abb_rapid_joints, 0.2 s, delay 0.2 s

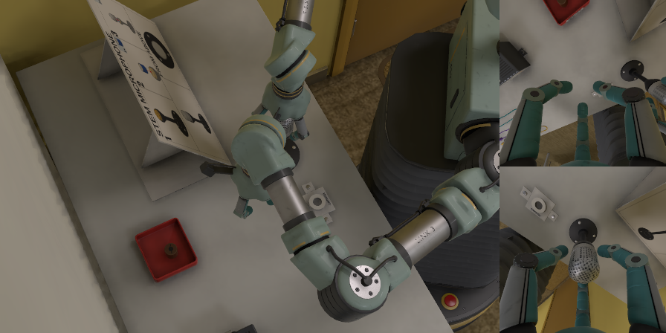R joints 112 0 -104 93 -96 91 -75, 428 86 160, 0 0 -100, 72 -70 0, 52, tips 0 -34 147, 30 17 147, -29 17 146. L joints 109 52 -91 106 -119 125 -46, 459 284 220, 0 0 -100, 54 -84 0, 37, tips 0 27 147, 23 -13 146, -23 -13 147. Torso joints 299. Base. Camera 403 880 1687, 5 -41 -91, -99 -14 1
T_ROB_R: MoveAbsJ [111.8,0.0,-103.6,92.5,-95.5,91.2,-75.4], vmax, fine, tool0;
T_ROB_R: g_MoveTo 51.8;
T_ROB_R: Set_thumb [0.0,-34.0,146.8];
T_ROB_R: Set_index [29.6,17.0,146.8];
T_ROB_R: Set_middle [-29.2,16.8,146.5];
T_ROB_L: MoveAbsJ [109.1,52.4,-91.2,106.2,-118.8,124.7,-46.0], vmax, fine, tool0;
T_ROB_L: g_MoveTo 37.3;
T_ROB_L: Set_thumb [0.0,26.7,146.7];
T_ROB_L: Set_index [22.8,-13.3,146.0];
T_ROB_L: Set_middle [-23.2,-13.5,146.7];
Set_torso [298.5];
Set_base [0.0,0.0,0.0];

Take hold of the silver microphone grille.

T_ROB_R: MoveAbsJ [112.8,0.0,-104.7,92.7,-93.8,89.3,-135.6], vmax, fine, tool0;
T_ROB_R: g_MoveTo 46.7;
T_ROB_R: Set_thumb [0.0,-29.0,146.8];
T_ROB_R: Set_index [25.6,14.9,146.8];
T_ROB_R: Set_middle [-26.2,14.8,146.4];
T_ROB_L: g_MoveTo 37.1;
T_ROB_L: Set_thumb [0.0,26.1,146.2];
T_ROB_L: Set_index [23.2,-13.6,146.0];
T_ROB_L: Set_middle [-23.2,-13.3,146.8];
Set_base [0.0,-0.1,0.0];
